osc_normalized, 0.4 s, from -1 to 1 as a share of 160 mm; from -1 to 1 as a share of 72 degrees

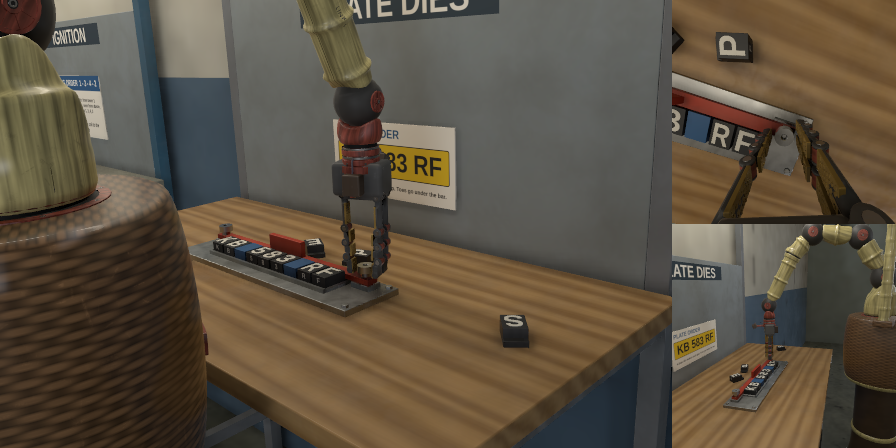R 536 281 59, -1 0 -100, 68 -74 0, 39. Base. Camera 102 -738 440, 34 90 -27, 93 -37 -6

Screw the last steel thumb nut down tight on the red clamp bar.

[-0.001, 0.000, 0.001, 0.002, -0.004, 0.681, 0.41, 0.000, 0.000, 0.000]
